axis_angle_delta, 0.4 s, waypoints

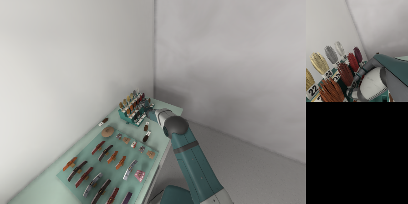R 562 650 81, 0 90 -44, 100 0 0, 12, tips 16 27 125, 15 65 126, 7 44 66. Base. Head 28 42. Camera 14 212 727, 66 35 -67, 47 -88 0

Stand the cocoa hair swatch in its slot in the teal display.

position: 0.0 0.0 0.0; rotation: -0.27 0.24 0.93 0.3; gripper: 1.9; thumb: 0.0 -0.4 0.0; index: 0.0 0.6 0.0; middle: -0.1 0.0 0.4
base: 0.1 0.0 0.0
head: 0.2 0.0
